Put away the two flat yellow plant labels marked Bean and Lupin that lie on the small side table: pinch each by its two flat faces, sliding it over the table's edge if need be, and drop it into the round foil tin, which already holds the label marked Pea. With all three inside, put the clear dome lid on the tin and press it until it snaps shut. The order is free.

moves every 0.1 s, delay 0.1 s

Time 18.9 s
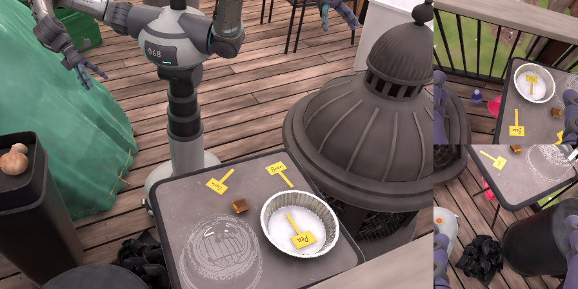C546 R420633446565567464484466407083t500450596i508549597m492549597e373598513 L579594450530555422411486456083t500550596i508451597m492451597e513569465

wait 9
L498503499501501500500
L487519494505507502500t500496500i500504500m500504500
L475536488510513503500t500493500i500507500m500507500
L470544485512515503500t500490497i500510497m500510497e490508483
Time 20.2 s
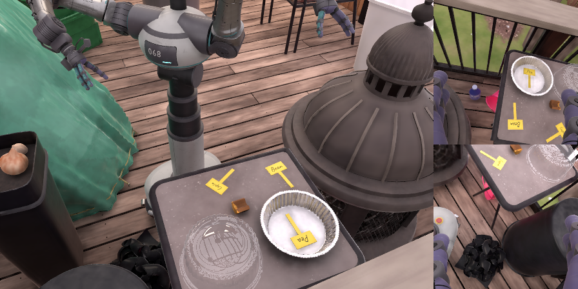C546 R420633446565567464484466407083t500450596i508549597m492549597e373598513 L575600448524560423409487461083t500548596i508453597m492453597e512569464

L469545485513515503500t500489493i500510493m500510493e491510481
L469545485513516502500t500491492i500511491m500511491e490511481
L469545486513516501500t500492491i500510491m500510491e489512481
L470545485513516500500t500491493i500510493m500510493e488514481
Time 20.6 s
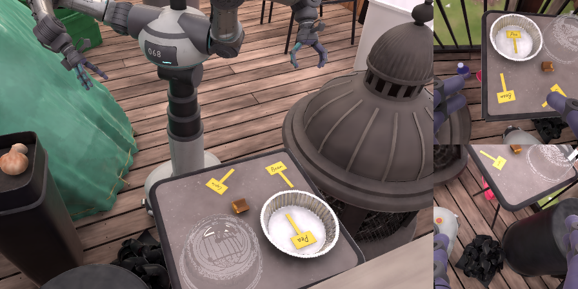C546 R420633446565567464484466407083t500450596i508549597m492549597e373598513 L562618442507573432403489479058t500536591i508466591m492466591e508573457

L470544485513516500500t500490496i500510496m500510496e486517480
L469544485513515499500t500491498i500509498m500509498e483520479
L469545485513515498500t500491500i500503500m500503500e481522480
L469545485512516497500i500504500m500504500e479525482
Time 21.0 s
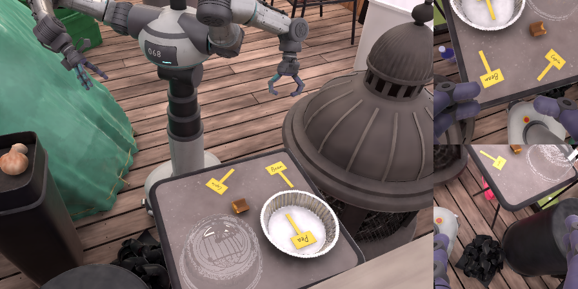C546 R420633446565567464484466407083t500450596i508549597m492549597e373598513 L547641435492586450400492503033t500523584i508479585m492479585e501581448

L469544485512516497500t500496499i500504499m500504499e476529484
L469544485512515496500t500504500i500501500m500501500e473532487
L469545485512515495500t500501500i500501500m500501500e471533491
L468545485511516495500t500498499i500503499m500503499e471533496
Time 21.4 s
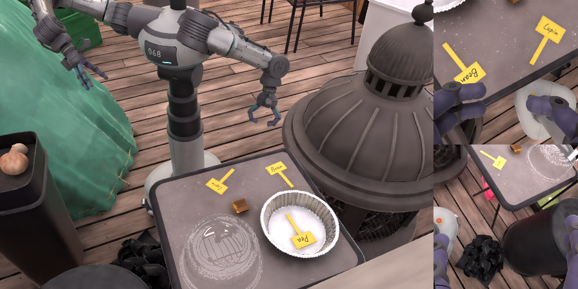C546 R420633446565567464484466407083t500450596i508549597m492549597e373598513 L533661429487594470404495526028t500521584i508482584m492482584e491593441

L468545485511516494500t500488494i500510496m500510496e477524500
L469545485510515493500t500498499i500501500m500501500e486511502
L469545485510515492500t500502502i500497502m500497502e495508500
L468545485510516492500t500505503e500511496
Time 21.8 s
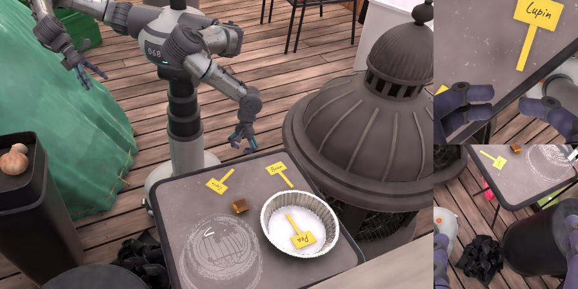C546 R420633446565567464484466407083t500450596i508549597m492549597e373598513 L519682423492599489412499548018t500515582i508486583m492486583e481604440

L470541486509515493500i500497501m500497501e500516494
L481525491505509496500e500510496
hold
L500500499
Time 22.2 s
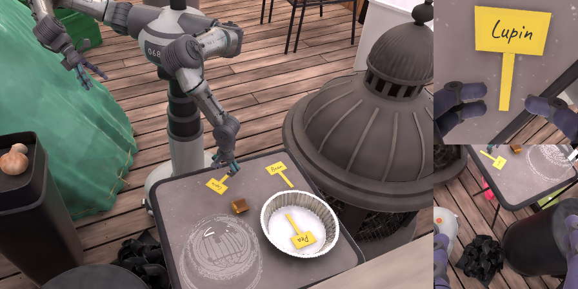C546 R419633446565567464484466407083t500450596i508549597m492549597e373598513 L509696418500600500422500562025t500519584i508482585m492482585e481609438

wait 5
L501499500
hold
hold
hold
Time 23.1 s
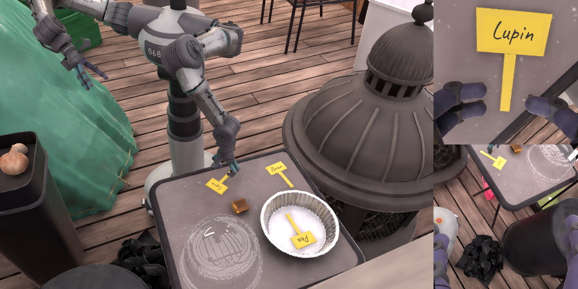C546 R420633446565567464484466407083t500450596i508549597m492549597e373598513 L509695418500600500421500562026t500519584i508482585m492482585e481609438

L502515501t500499500i500501500m500501500
L503528501
L502524500
L500513500
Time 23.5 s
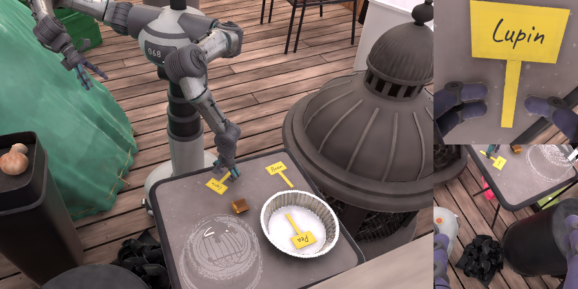C546 R420633446565567464484466407083t500450596i508549597m492549597e373598513 L510703418500600500421500562024t500518584i508483585m492483585e483613436

L500508501
L500507500
L500504500
Li500499501m500499501
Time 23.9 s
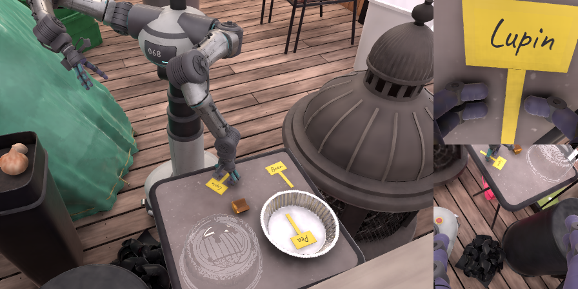C546 R419633446565567464484466407083t500450596i508549597m492549597e373598513 L510706418500600500421500562023t500518583i508483584m492483584e484617434

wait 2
L500502500
L500500500t500500502i500499502m500499502
hold
Lt500501502
hold
Lt500501501
Lt500499501i500501501m500501501
Lt500496500i500505500m500505500
hold
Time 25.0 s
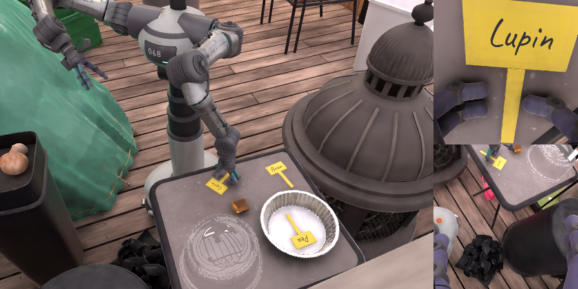C546 R419633446565567464484466407083t500450596i508549597m492549597e373598513 L510706418500600500421500562023t500517584i508484585m492483585e484616435

Lt500496500i500505500m500505500
Lt500497500i500505500m500505500
Li500505500m500505500
Lt500497500i500505500m500505500
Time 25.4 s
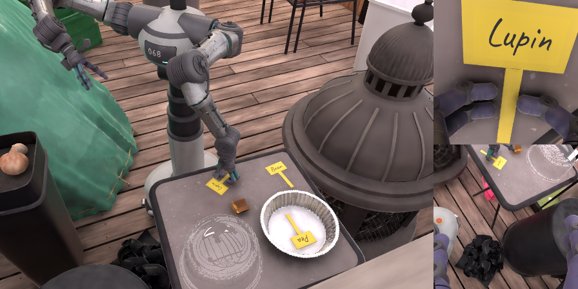C546 R419633446565567464484466407083t500450596i508549597m492549597e373598513 L510706418500600500421500562012t500513584i508490584m492490584e484616435

Lt500497500i500505500m500505500
Lt500496500i500504500m500504500
Lt500500499i500501500m500501500
Lt500498498i500502498m500502498
Lt500497498m500503498
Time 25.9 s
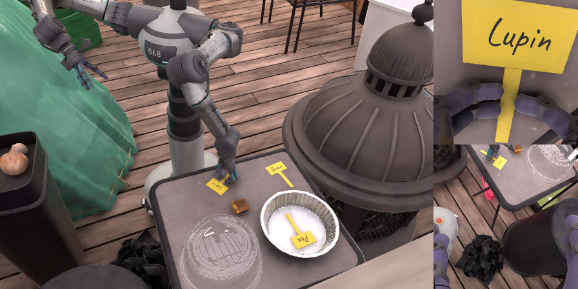C546 R419633446565567464484466407083t500450596i508549597m492549597e373598513 L510706418500600500421500562007t500511584i508493585m492492585e484616435

Lt500496499i500503499m500503499
hold
Lt500496499
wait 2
L498498515500485500500e495496503
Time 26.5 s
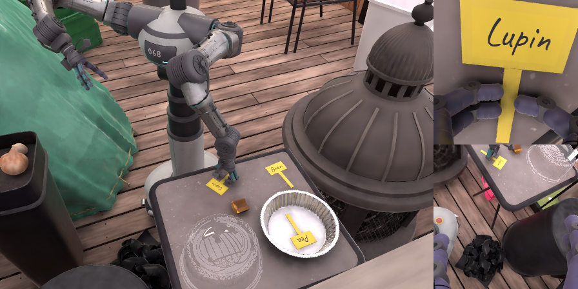C546 R419633446565567464484466407083t500450596i508549597m492549597e373598513 L510706418500600500421500562007t500511584i508493584m492493584e484616435

L495496530500472500500e492491506
L494497535500472500500e492492506
L495499533500478500500e495496504
L498499520500487500500e497497502
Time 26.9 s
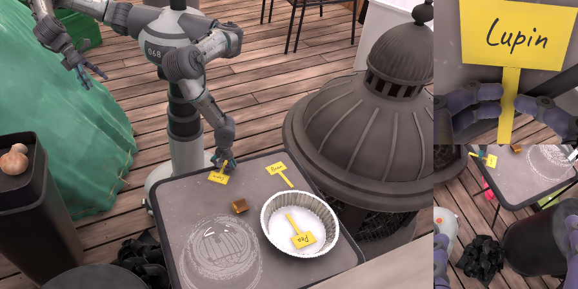C546 R419633446565567464484466407083t500450596i508549597m492549597e373598513 L508705430500600500405500531007t500511584i508493585m492493585e481614436

Le500499500
L500500501
hold
L498500500
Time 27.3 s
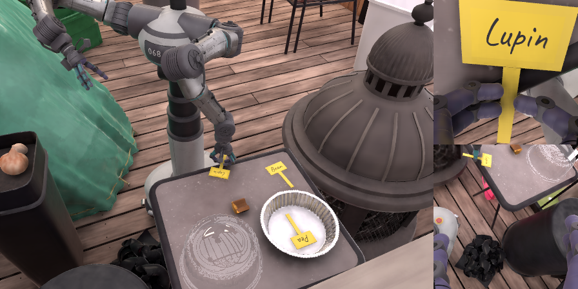C546 R420633446565567464484466407083t500450596i508549597m492549597e373598513 L508705433500600500403500524007t500511584i508493585m492493585e481613437

L488500496e501494501
L478500492e505489500
L474500491e506488500
L474500491e505491500
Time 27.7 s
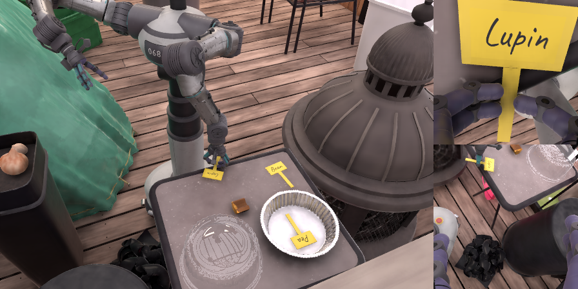C546 R419633446565567464484466407083t500450596i508549597m492549597e373598513 L503705432500600500403500524007t500511584i508493585m492493585e482611437

L473500491e504493500
L473500490e503496500
L474500490e491500505
L475500490e479504511
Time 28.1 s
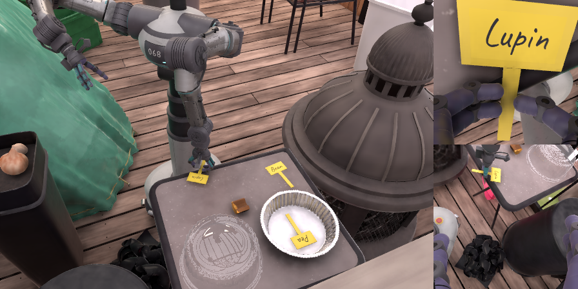C546 R420633446565567464484466407083t500450596i508549597m492549597e373598513 L491705428500600500403500524007t500511584i508493585m492493585e483607437

L484500495e485504508
hold
L500500500
hold
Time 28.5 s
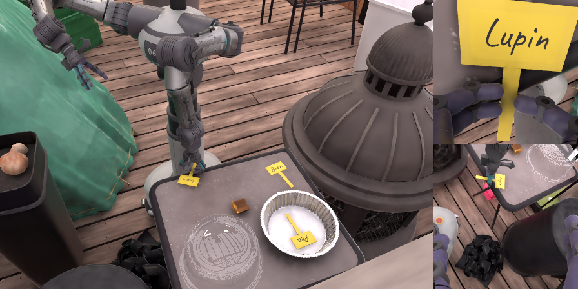C546 R419633446565567464484466407083t500450596i508549597m492549597e373598513 L484705425500600500403500524007t500511584i508493585m492493585e478609440

Lt500497498m500502499
Lt500499500i500501500m500501500
Lt500501500i500499500m500499500e502499499
L500499500
Lt500502500i500498500m500498500
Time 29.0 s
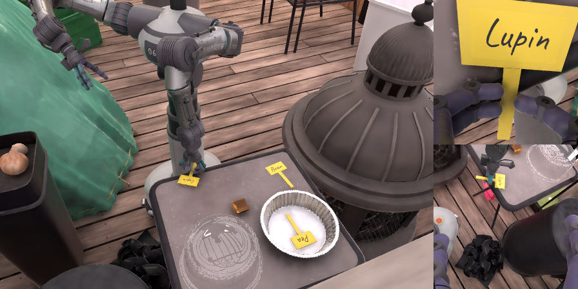C546 R420633446565567464484466407083t500450596i508549597m492549597e373598513 L484705425500600500403500524007t500511584i508493585m492493585e478608440

Lt500503500i500495500m500495500
Lt500506500i500492500m500492500
Lt500507500i500491500m500491500
Lt500505500i500493500
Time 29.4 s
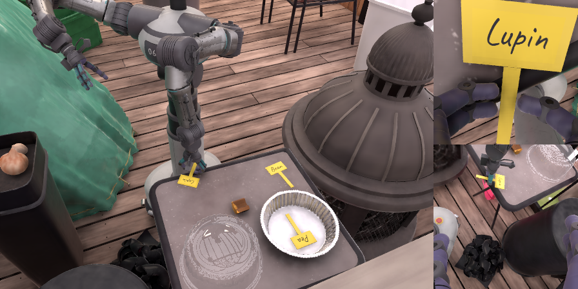C546 R419633446565567464484466407083t500450596i508549597m492549597e373598513 L484705425500600500403500524013t500514584i508490585m492490585e478608440

Lt500502500
hold
hold
hold
Le503499498
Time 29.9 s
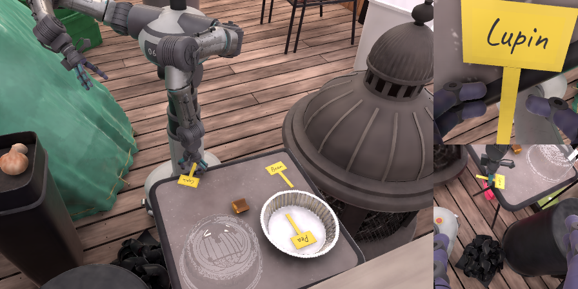C546 R420633446565567464484466407083t500450596i508549597m492549597e373598513 L484705425500600500403500524026t500519584i508482585m492482585e478608440

L500499500
L500498500
L500497501500500499500
L500497502499500495500
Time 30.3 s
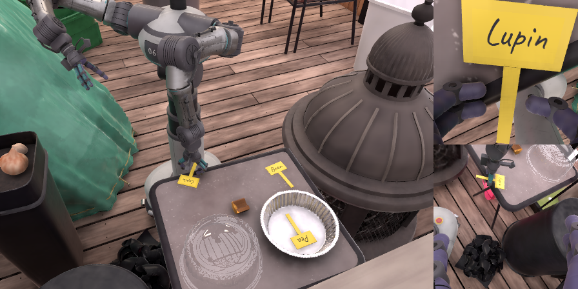C546 R420633446565567464484466407083t500450596i508549597m492549597e373598513 L484704425500600500403500524026t500519584i508482585m492482585e479608440

L500496502498500492500e479502516
L500496503498499491500e478503518
L500496504499499490500e484501514
L500497505499499489500e493498507
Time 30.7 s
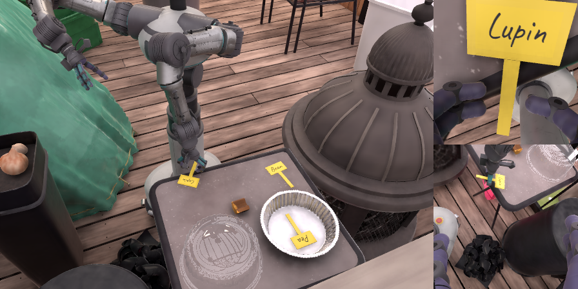C546 R419633446565567464484466407083t500450596i508549597m492549597e373598513 L484703426510599498403510523026t500519584i508482585m492482585e471608446

L499497503498499490500e498497503
L498498503498499491500e499498502
L499499504498499490500e500500500
L499499503498499490500e501500499
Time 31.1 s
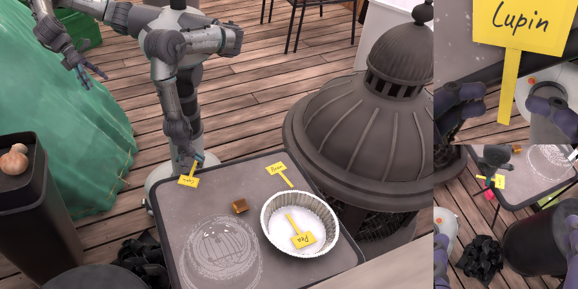C546 R420633446565567464484466407083t500450596i508549597m492549597e373598513 L484702428523597496405524522026t500519584i508482585m492482585e469608448

L499498502497500490500e500501500
L500499503497500490500e498503501
L500499503498499489500e498505500
L499500506497498483500e497511499
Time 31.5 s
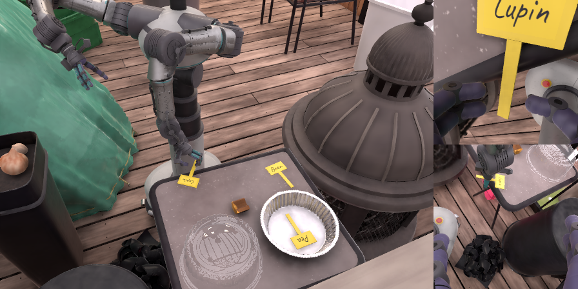C546 R419633446565567464484466407083t500450596i508549597m492549597e373598513 L484701429540592493411540520026t500519584i508482585m492482585e469608448

L498501508495498474500e495523498
L498502508494498470500e494533498
L499503507494498469500e496540498
L500504504494499469500e499549499
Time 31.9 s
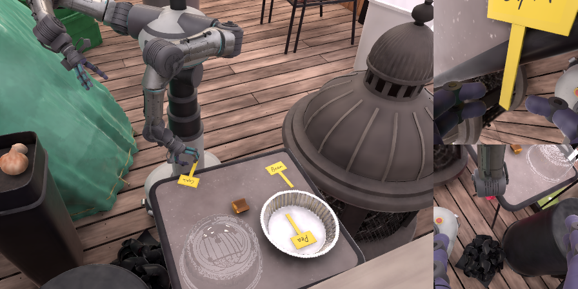C546 R419633446565567464484466407083t500450596i508549597m492549597e373598513 L483701432564576489426565516026t500519584i508482585m492482585e467617447

L502505501494499469500e502553503
L507505500494498472500e505550506
L512505499495498477500e506542508
L510503499497499486500e505526506
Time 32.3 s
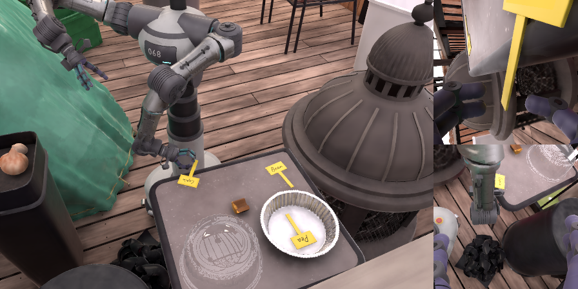C546 R419633446565567464484466407083t500450596i508549597m492549597e373598513 L484703433591538486463592507026t500519584i508482585m492482585e468639448

L504501500499500494500
hold
hold
Lt500498500i500501500m500501500
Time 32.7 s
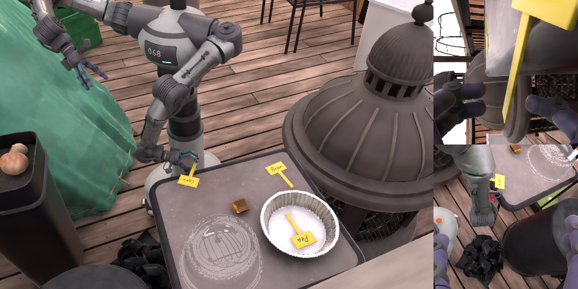C546 R420633446565567464484466407083t500450596i508549597m492549597e373598513 L487704433597520486480598503026t500519584i508482585m492482585e469646450

Lt500494500i500505500m500505500
hold
Li500505500m500505500
Lt500498500i500505500m500505500
Lt500498500i500505500m500505500
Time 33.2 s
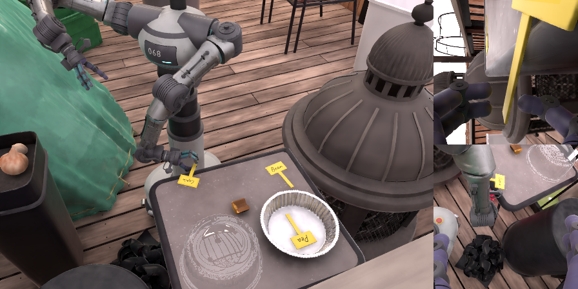C546 R419633446565567464484466407083t500450596i508549597m492549597e373598513 L487704433597521486480598503016t500514584i508486585m492487585e469646450

Lt500498500i500505500m500505500
Lt500497500i500505500m500505500
Lt500496500i500505500m500505500
Lt500496500i500505500m500505500
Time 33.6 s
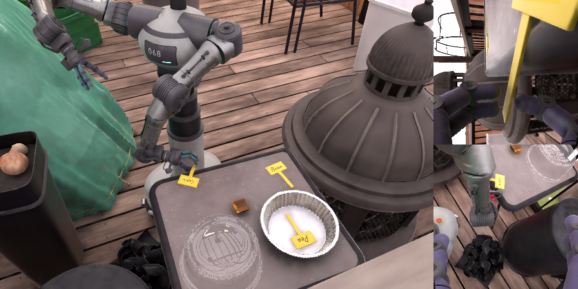C546 R419633446565567464484466407083t500450596i508549597m492549597e373598513 L487704433597521486480598503009t500512584i508491585m492491585e469646450

Lt500496500i500505500m500505500
Lt500496500
Lt500500499i500501499m500501499
Lt500498497i500502498m500502498
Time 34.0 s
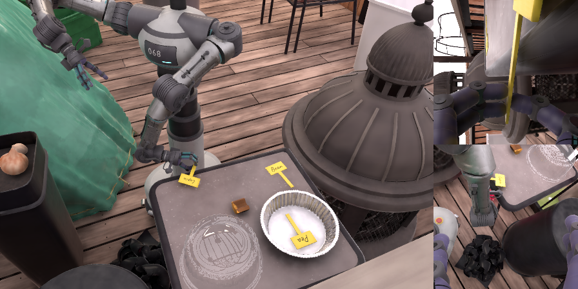C546 R419633446565567464484466407083t500450596i508549597m492549597e373598513 L487704433597521486480598503000t500507585i508497586m492497586e469646450

Lt500496496i500504497m500504497
Lt500494496i500504497m500505497
hold
Li500505498
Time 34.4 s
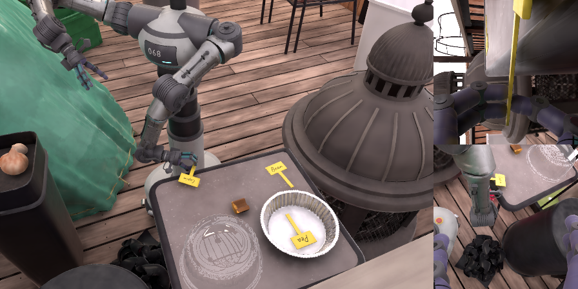C546 R419633446565567464484466407083t500450596i508549597m492549597e373598513 L487704433597521486480598503000t500507583i508497584m492498584e469646450

hold
hold
L504479490
L510460479501501501500
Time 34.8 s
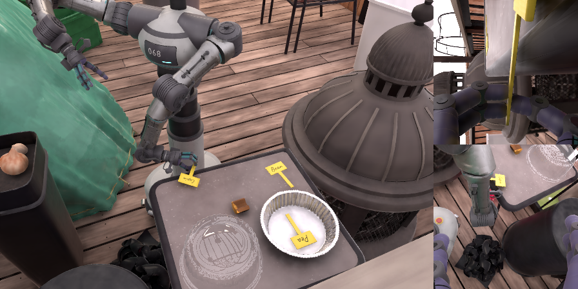C546 R419633446565567464484466407083t500450596i508549597m492549597e373598513 L487704433597521486480598503000t500507584i508498585m492498585e469646450

L521460473502505503500e511449477
Re500500501 L532467471504510506500e520451477
L538472471507514508500e524452481
L542474472508515508500
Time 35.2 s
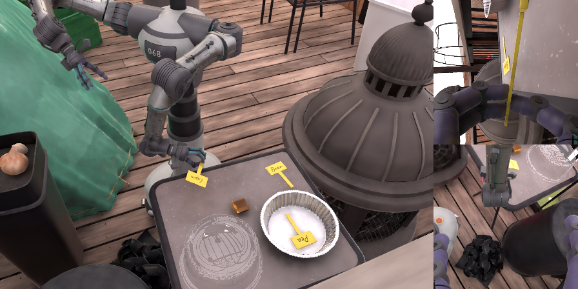C546 R419633446565567464484466407083t500450596i508549597m492549597e373598513 L496688421594526479475597508000t500507583i508498585m492498585e473625441

L543476472508516508500
L544478472509516508500
L545481472510517507500e536467495
L546485471510517506500e539473496
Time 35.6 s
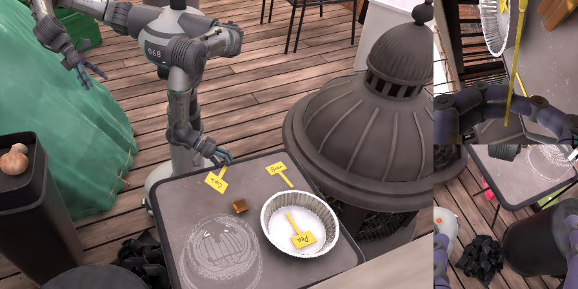C546 R419633446565567464484466407083t500450596i508549597m492549597e373598513 L515677408583541462468591527000t500507583i508498585m492498585e485606437

L547489470510517506500e542480497
L547492469511517506500
L547495469512518505500
L547499469512518504500i500505496m500505497
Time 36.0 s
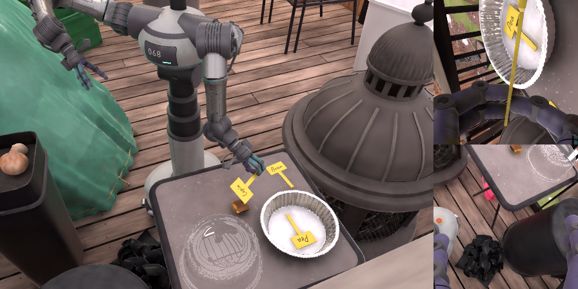C546 R420633446565567464484466407083t500450596i508549597m492549597e373598513 L535673395567555451469581549000t500507583i508498585m492498585e504597435

L547504469512518503500
L547509469512517502500
L547512470512517502500
L543511472511516502500
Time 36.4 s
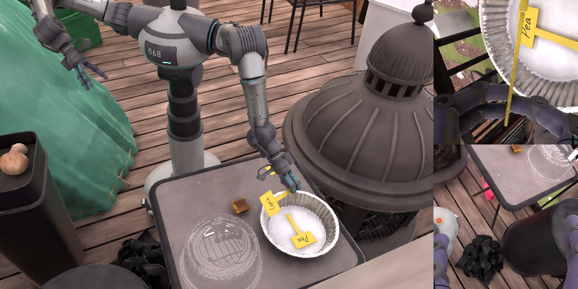C546 R420633446565567464484466407083t500450596i508549597m492549597e373598513 L555675381550568447481569570000t500507583i508498584m492498584e520601434

L525506483506510501500
L507501494502504500500
L500500499
hold
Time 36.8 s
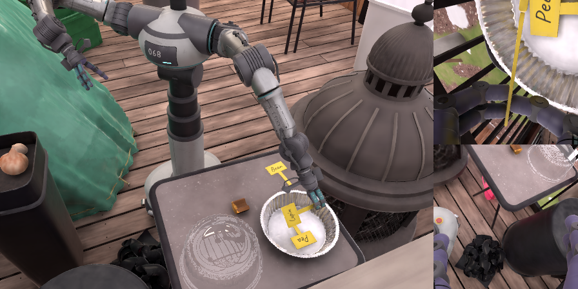C546 R420633446565567464484466407083t500450596i508549597m492549597e373598513 L567678373541574447493560579000t500507583i508498584m492498584e525611431

L499502500
L499513500
L499525499
L499530498499500500500
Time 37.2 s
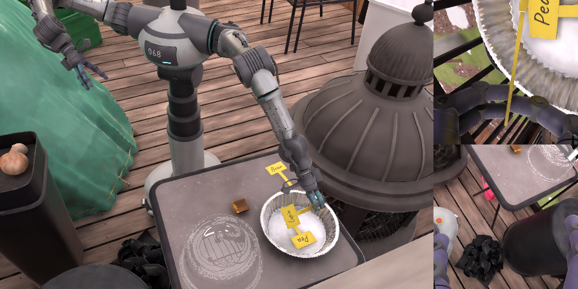C546 R419633446565567464484466407083t500450596i508549597m492549597e373598513 L567681373541574447492560579000t500507583i508498584m492498584e525613431

L499529499
L499518500
hold
L500500500
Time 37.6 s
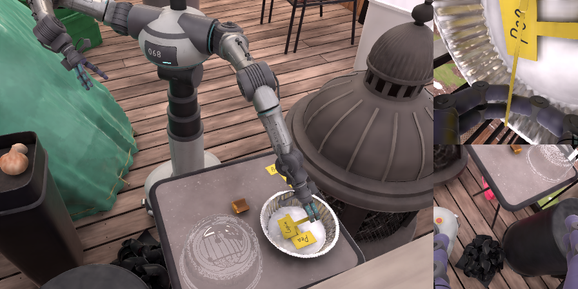C546 R420633446565567464484466407083t500450596i508549597m492549597e373598513 L567692373541574447492561579000t500507583i508498584m492498584e527622430

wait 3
L499500500
hold
Lt500495498
hold
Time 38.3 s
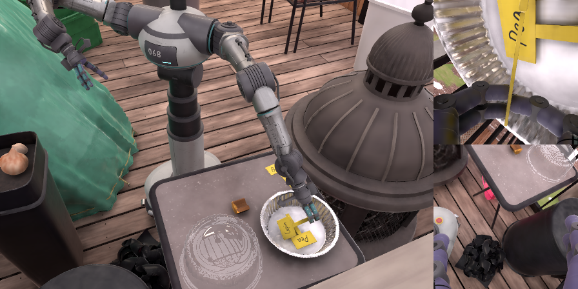C546 R420633446565567464484466407083t500450596i508549597m492549597e373598513 L566692372541574447492561579000t500507583i508498584m492498584e527623430

hold
Lt500497499i500503498m500503498
Lt500500499i500501500m500501500
Lt500501500i500499500m500499500
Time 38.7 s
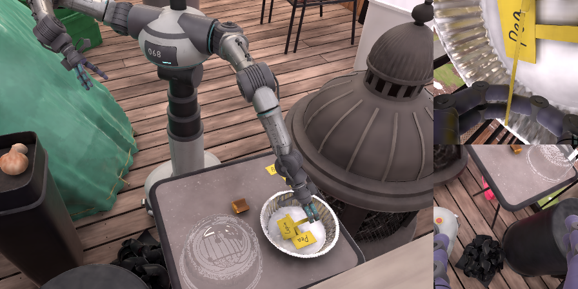C546 R420633446565567464484466407083t500450596i508549597m492549597e373598513 L566692372541574447492561579000t500507584i508498584m492498585e527623430

hold
Lt500501499i500499499m500499499
Li500499499m500498499
Lt500505500i500495500m500495500
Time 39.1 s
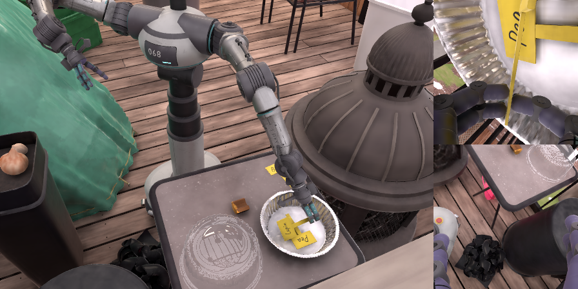C546 R420633446565567464484466407083t500450596i508549597m492549597e373598513 L566692372541574447492561579001t500509584i508497585m492496585e527623430

Lt500509501i500490500m500490500
Lt500511500i500487500m500488500
Lt500508500i500489500m500490500
Lt500503500
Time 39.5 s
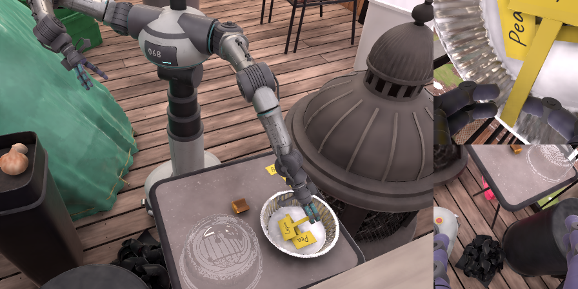C546 R420633446565567464484466407083t500450596i508549597m492549597e373598513 L566692372541574447492561579017t500517584i508488584m492488584e527623430

hold
Lt500499500
hold
hold
